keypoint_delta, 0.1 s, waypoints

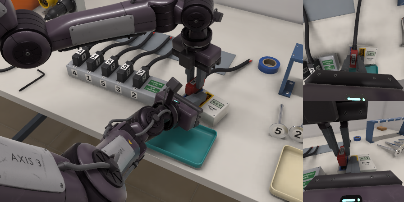R 123 614 639, 68 26 69, 71 -2 -70, 0. L 108 581 666, 7 100 6, 73 -1 -68, 19. Camera 666, 0 70 71, 100 1 0

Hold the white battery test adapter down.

R497518494495517499502515493 L502519501510500488487499512
